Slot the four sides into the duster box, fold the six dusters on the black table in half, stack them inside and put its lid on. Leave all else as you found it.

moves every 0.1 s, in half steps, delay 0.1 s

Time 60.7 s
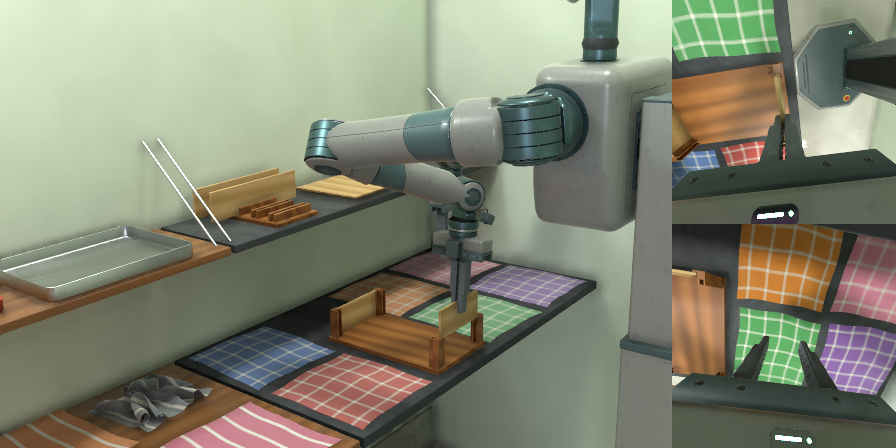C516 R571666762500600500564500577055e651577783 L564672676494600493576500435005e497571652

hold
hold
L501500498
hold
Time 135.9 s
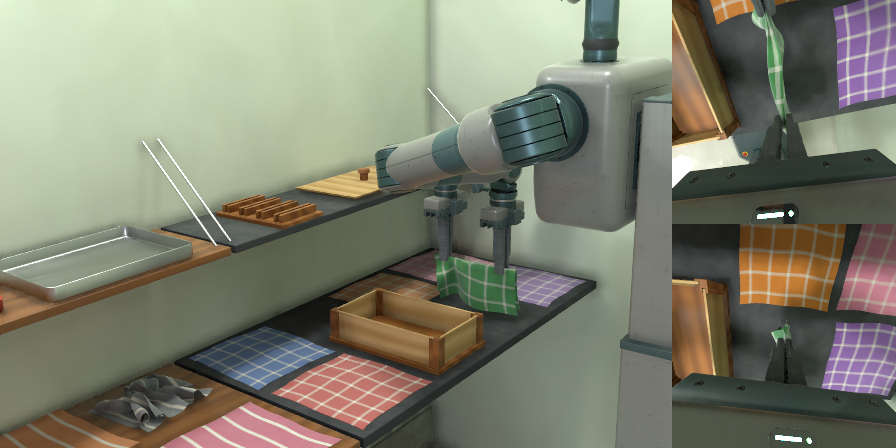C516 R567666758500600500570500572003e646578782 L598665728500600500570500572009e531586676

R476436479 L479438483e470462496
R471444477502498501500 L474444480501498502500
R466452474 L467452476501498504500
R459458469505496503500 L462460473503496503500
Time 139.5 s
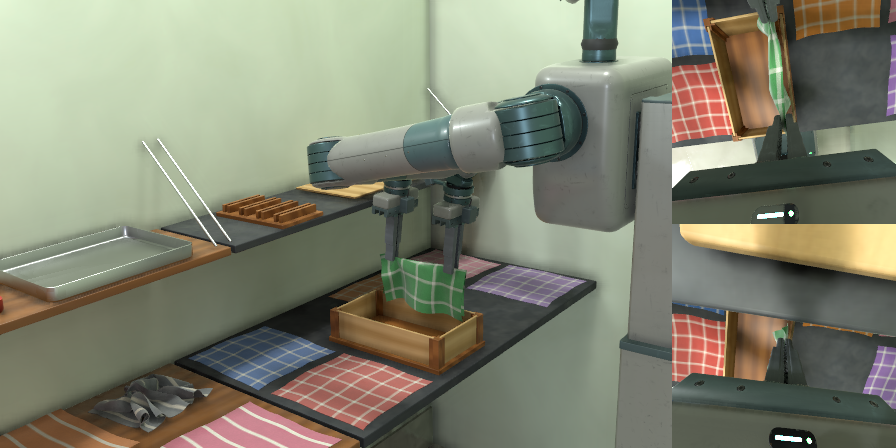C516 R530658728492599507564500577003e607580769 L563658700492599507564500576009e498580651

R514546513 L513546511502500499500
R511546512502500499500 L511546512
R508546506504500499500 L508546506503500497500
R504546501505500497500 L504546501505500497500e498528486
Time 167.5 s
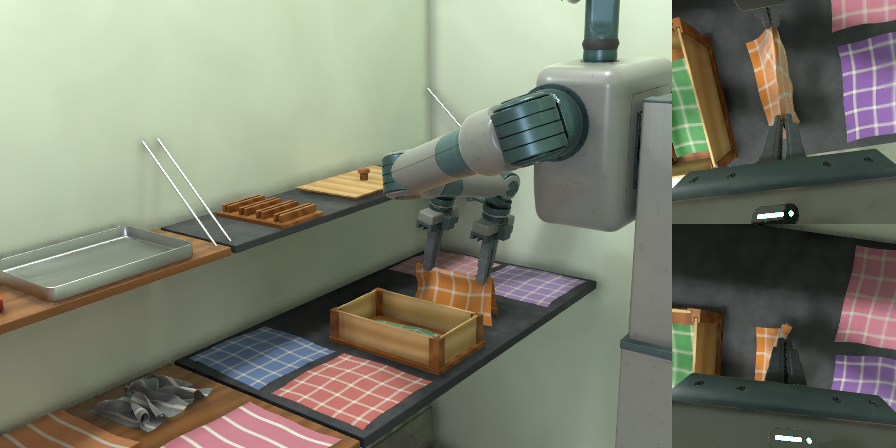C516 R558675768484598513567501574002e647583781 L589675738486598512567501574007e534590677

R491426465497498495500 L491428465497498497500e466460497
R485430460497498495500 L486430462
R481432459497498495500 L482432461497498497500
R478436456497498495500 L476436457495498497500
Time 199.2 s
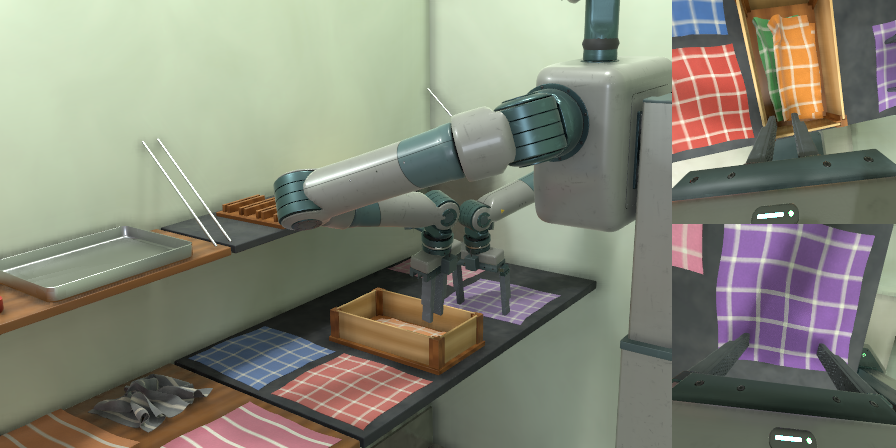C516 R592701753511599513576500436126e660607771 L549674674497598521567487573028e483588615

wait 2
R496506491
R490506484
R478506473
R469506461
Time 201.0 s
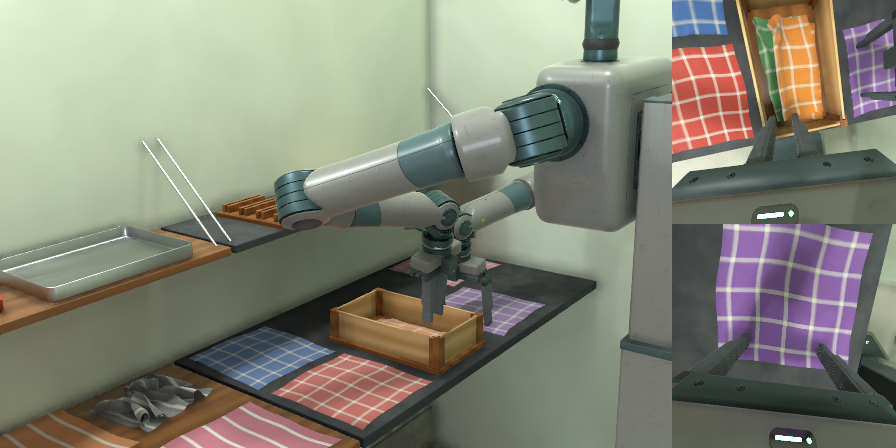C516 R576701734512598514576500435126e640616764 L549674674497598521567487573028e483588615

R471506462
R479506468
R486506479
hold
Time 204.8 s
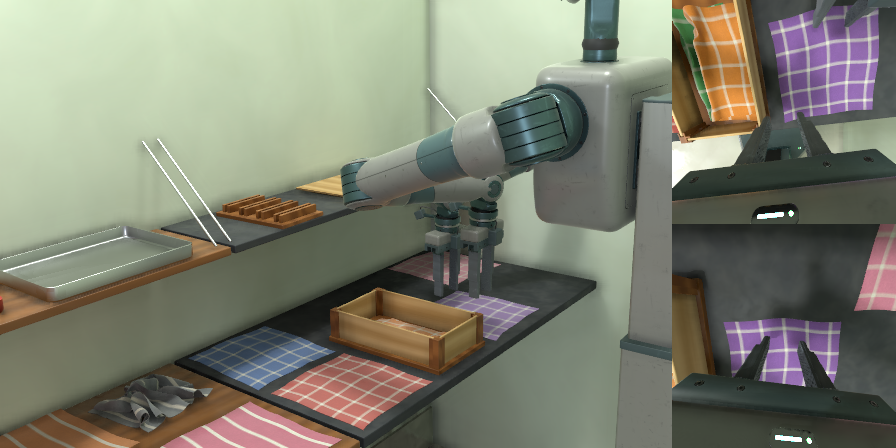C516 R568692759499600501570500571052e645592778 L585676712498600501563500577048e519594665

R501516504499486498497 L572550586499500496500e601530552
R501518502499488498497 L567560582e600536542
R500520500499492498497 L559572574e600540534
R499524498 L548582558e590544522
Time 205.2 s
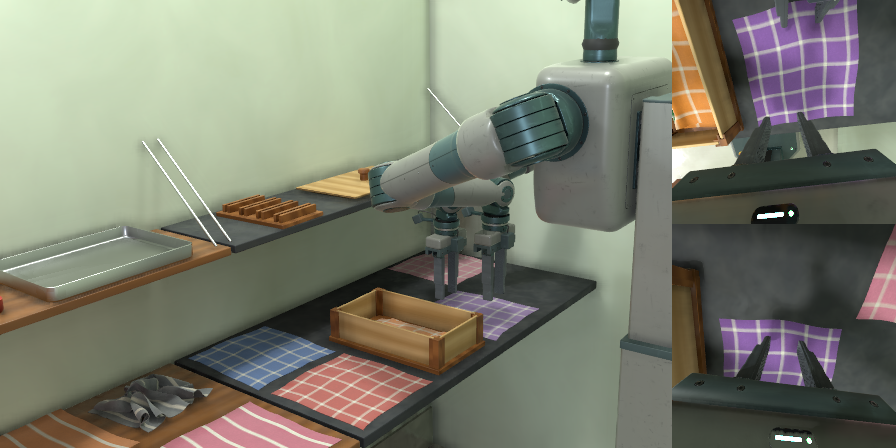C516 R568695760500600500564500576049e644593777 L595684726500600499563501577048e535599673

R499524498500498500500 L536584544
R499522498 L522574527
R500518500 L512558513
R500512500 L503538505
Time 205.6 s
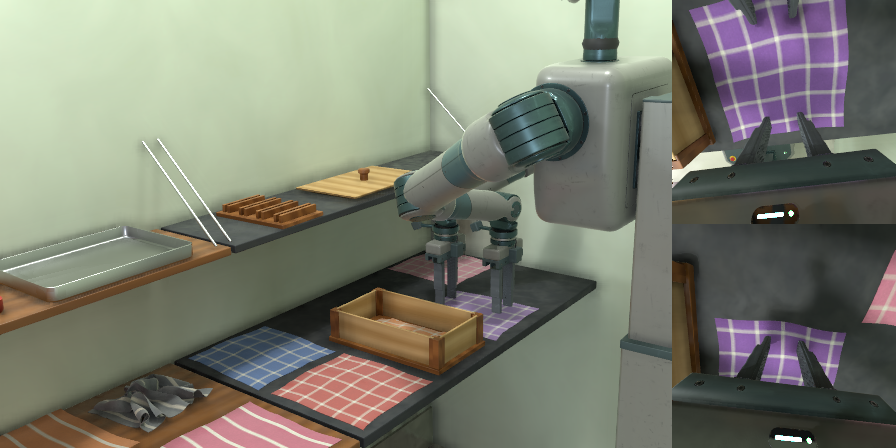C516 R568699760500600500563500577049e643595776 L601697733500600499563501577048e545605674

R499506498
hold
hold
hold
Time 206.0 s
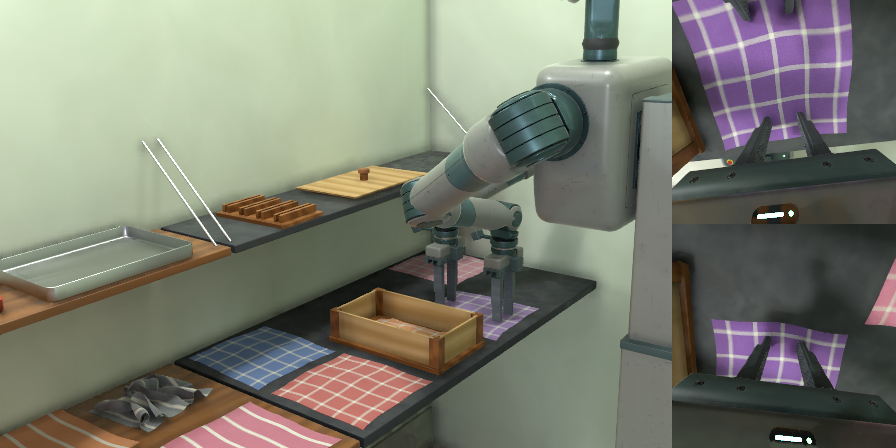C516 R568701761500600500563500577049e643596776 L601701734500600500563500577048e546606674

hold
hold
L499496496
L497496495
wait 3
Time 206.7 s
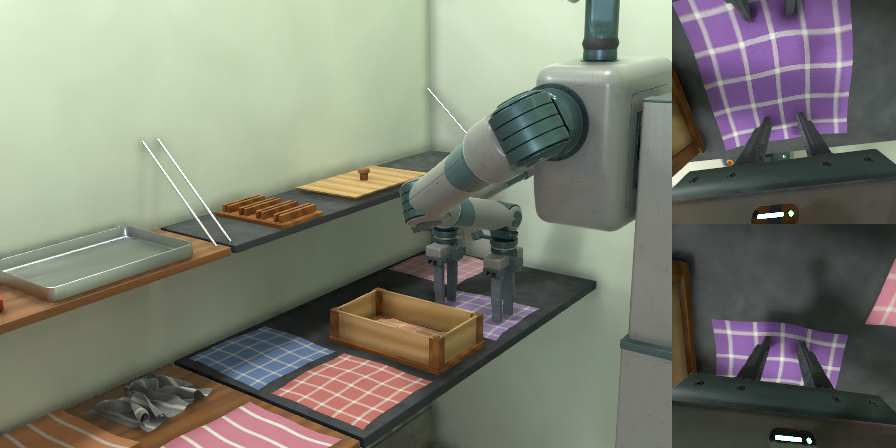C516 R568701761500600500563500577049e643596776 L601700733500600500563500577048e546606674

L501498498
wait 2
L502500499
R499502496 L502502501
R499506496 L502506501
R499508496 L502508499
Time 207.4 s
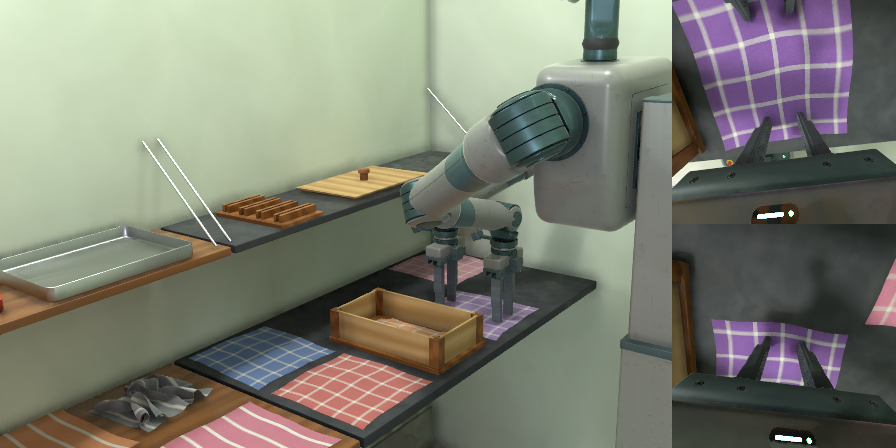C516 R568701761500600500563500577049e643596776 L601701734500600500563500577048e547607674

R499508496 L501508498
R499508496 L501508498
R499510496 L501508498
hold
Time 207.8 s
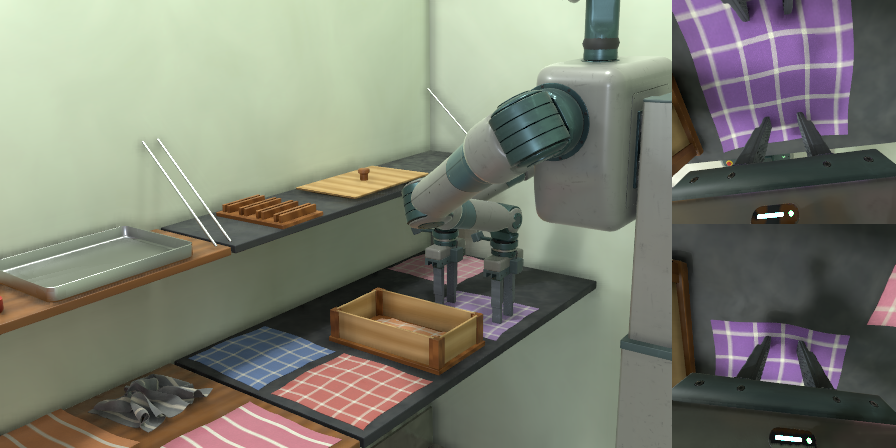C516 R568702760500600500563500577049e642597776 L601702734500600500563500577048e547607674

R499506498
L501506498
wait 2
R499506496500500500492 L501504498500500500492
hold
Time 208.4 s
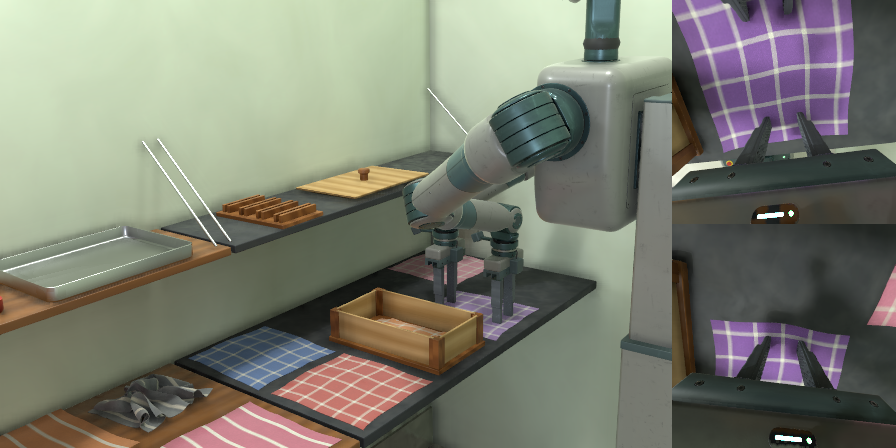C516 R568702760500600500563500577042e642597776 L601702734500600500563500577045e547607674

R501504498
hold
R501504498500500500490 L499504498500500500492
R501504498502500499490
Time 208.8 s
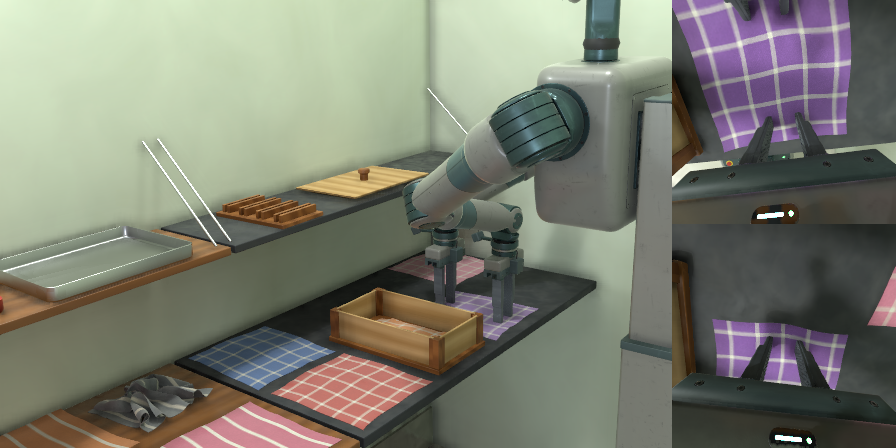C516 R568702760500600500563500577033e642597776 L601702734500600500563500577034e547607674

R501506498
hold
R501506498500500500493 L499506496500500500490
L499506496500500500490
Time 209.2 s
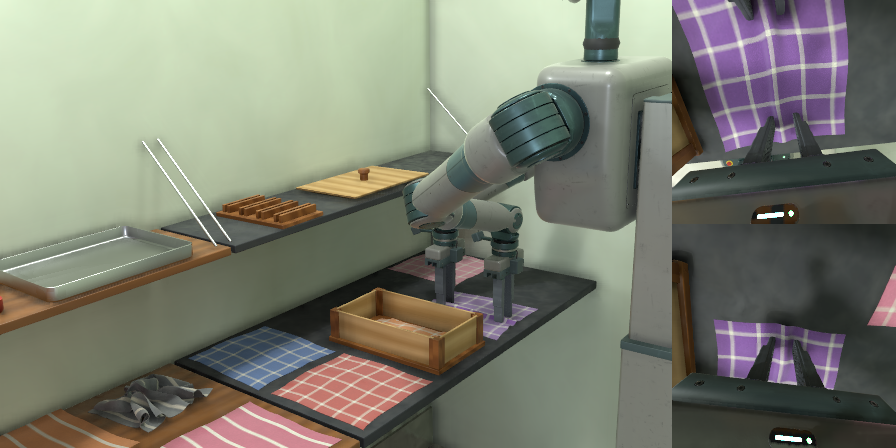C516 R568702760500600501563500577030e642597775 L601702734500600500563500577025e548607674

hold
L499504496
R502506499500500500490 L499504496500498500492
R502506499500500500490
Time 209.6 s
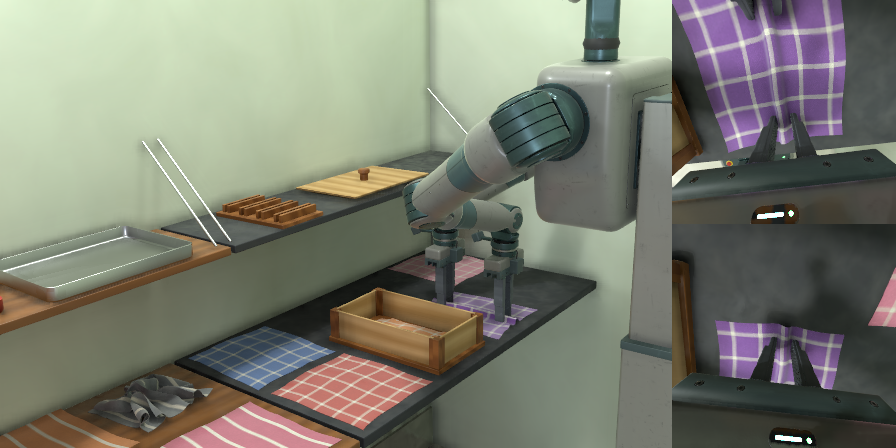C516 R568702760500600500563500578017e642597776 L601702734500600500563500578018e547607674

L499506498
hold
R501506498500500500491 L499506498500500500491
hold
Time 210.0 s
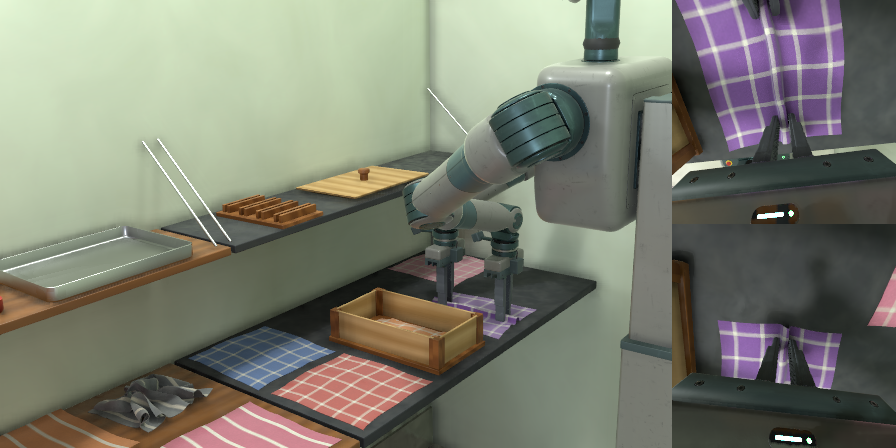C516 R568702760500600500563500578011e642597776 L601702734500600500563500578011e548607674

hold
L499504496
R501506498500502500495 L499504496500500500495
hold
L499506498500500500495
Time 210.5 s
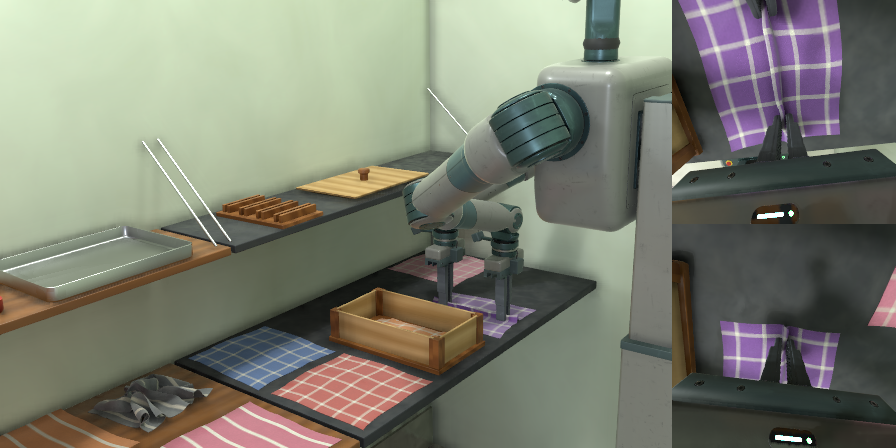C516 R568702760500600500563500577010e643597776 L601702734500600500563500578010e547607674

L499506498500500500495
L499506498500500500495
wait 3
R501498498 L499498498
R501490498 L499490498
R501484498 L498484499
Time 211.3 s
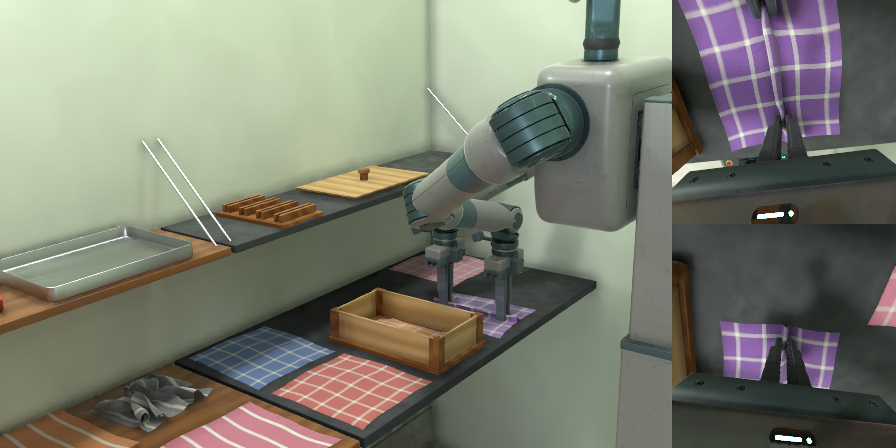C516 R568702760499600500564500577009e643597776 L601702734500600500563500578009e547607674

R499476498 L499476496
R499472498 L499474496
R499472498 L499472496
R499468498502500499500 L498468499
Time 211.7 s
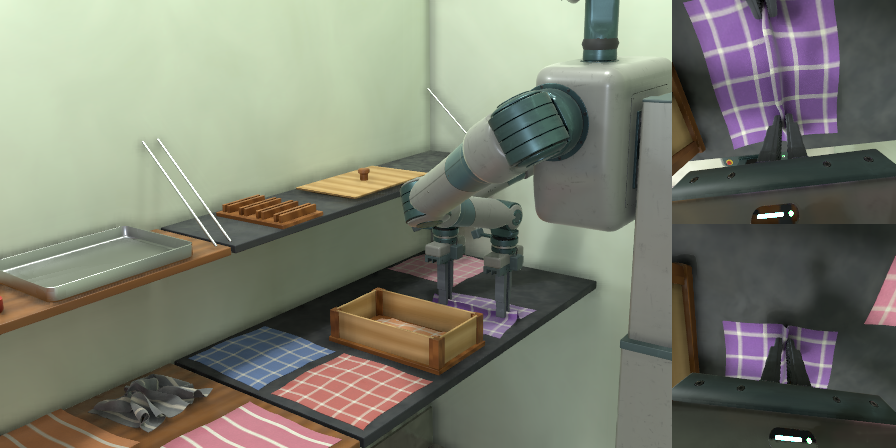C516 R568699760499600500564500577009e643595776 L601699734500600500563500578009e546606674

R498460501 L499460498
R498444501 L498446501
R498432501502500501500 L498432499501500502500
R498422499 L498422499e479456514
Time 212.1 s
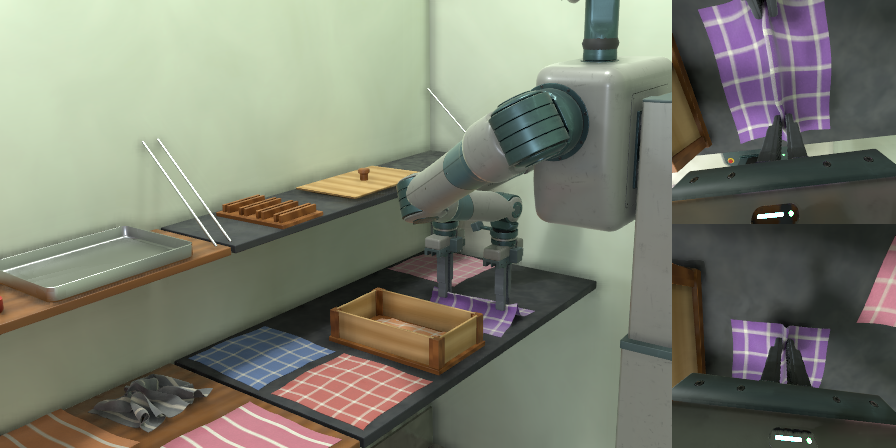C516 R567692761499600501564500577009e644591778 L601692734500600500563500578009e543602675

R496418499 L498418499502502501500e477452514
R493418496501500502500 L493416498503502503500
R490418494502500501500 L488418495
R485420490502500501500 L483420490
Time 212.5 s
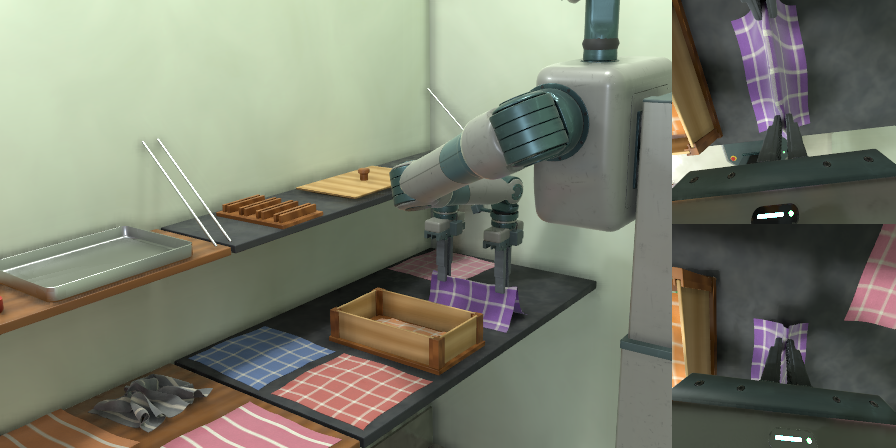C516 R566678761498600502564500577009e646585780 L600678734498600502564500577009e539595677

R482424488502500501500 L480426487501500502500
R487446489 L484446488501500502500
R492468492
hold
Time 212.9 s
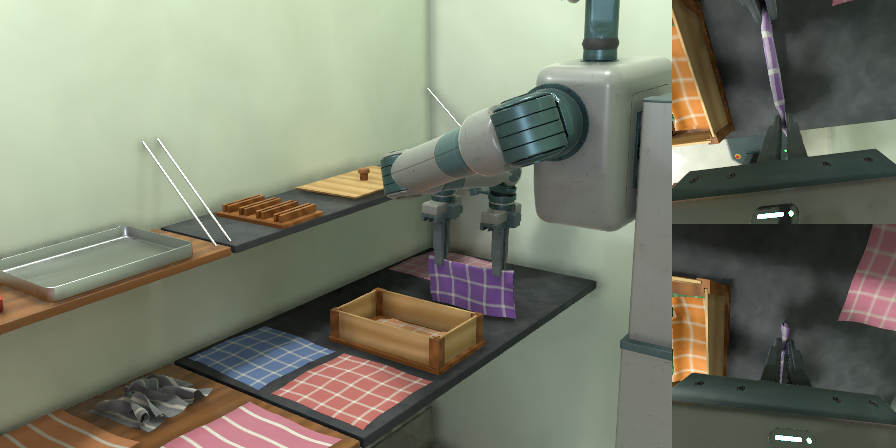C516 R564669760497600503564499577009e645581781 L597669733498600502564500577009e535590677

hold
hold
hold
hold
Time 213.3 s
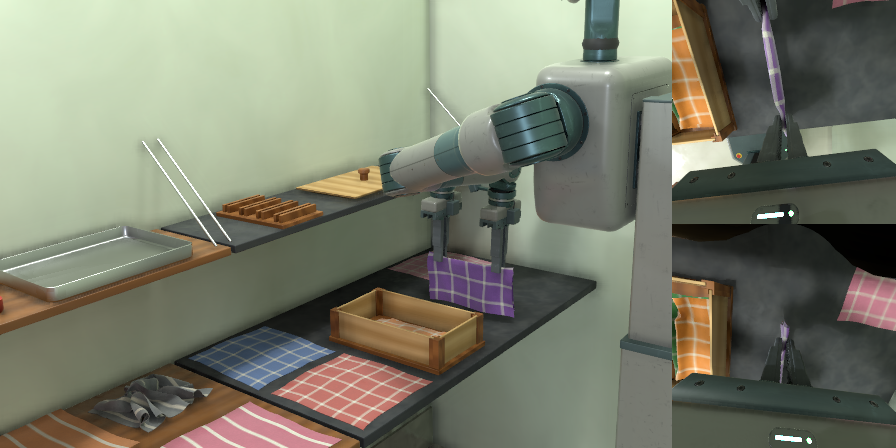C516 R564669759497600503564500577009e645581781 L597669733497600502564500577009e535590677

hold
hold
hold
hold
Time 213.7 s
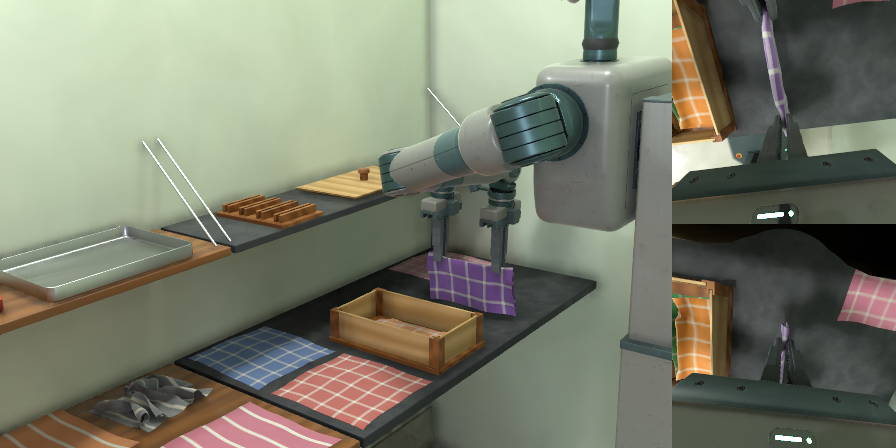C516 R564669759497600503564499577009e645581781 L597669733497600502564500577009e535590677

hold
hold
R489476490501500502500 L489476490502500501500
R479456483 L479456483
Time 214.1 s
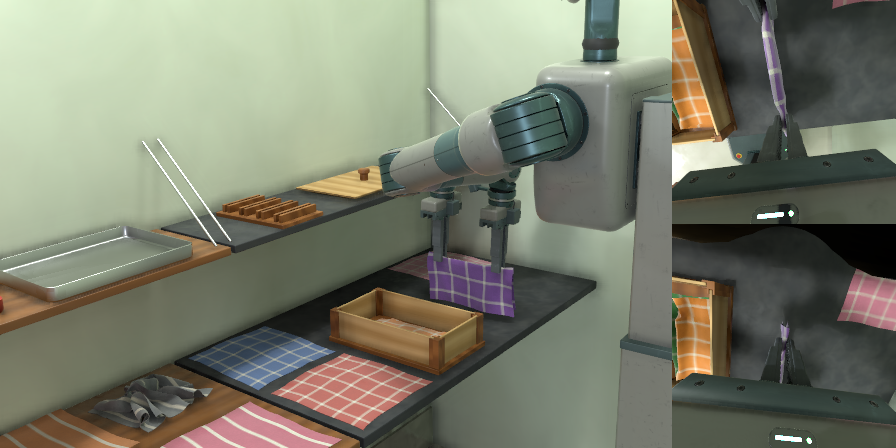C516 R564669759497600503564500577009e645581781 L597669733497600502564500577009e535590677

R469438477503500503500 L469438477503500503500e459460492
R464432472 L463432470
R461434469 L461434469503500503500
R458438468503500503500 L460440465
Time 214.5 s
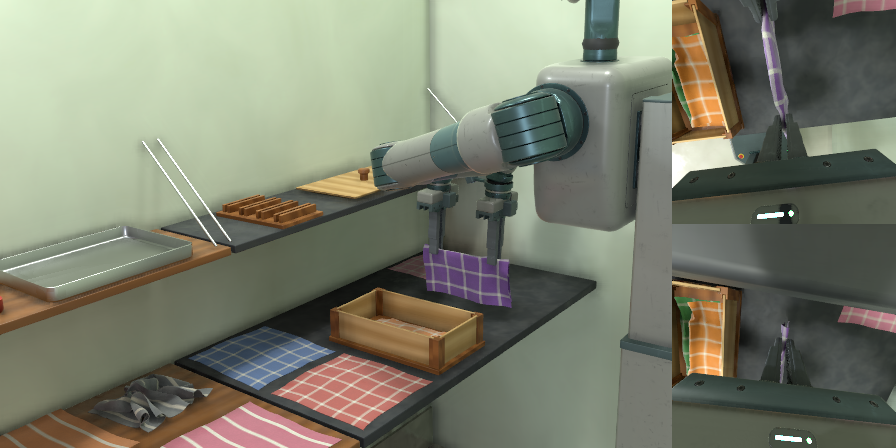C516 R559660756496600504564500577009e640577781 L593660730496600504564500577009e527584675

R459448463 L457446462
R456454458503500503500 L454456458501502502500
R455464454 L450464453501502504500
R449474449 L449474447
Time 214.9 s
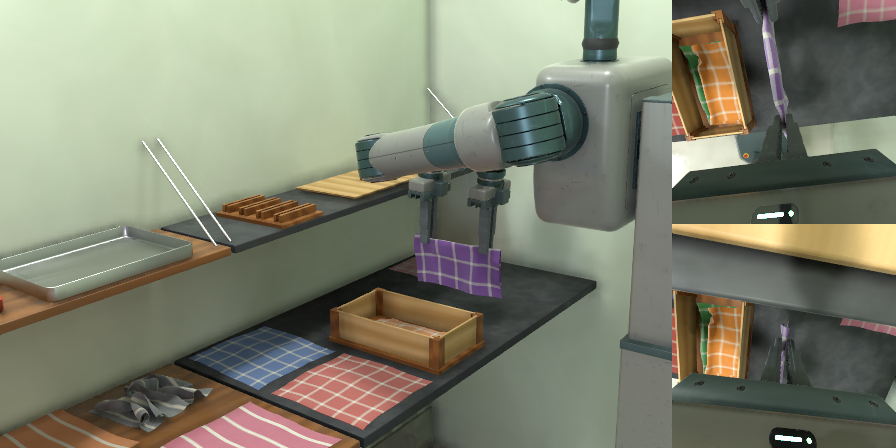C516 R553652751494600505564500577009e633575780 L586652724495600505564499577009e519580671

R448482445502502501500 L448482443
R445488442 L445488440501500502500e441488456
R445492440 L444492438
R444494438501500502500 L444496436
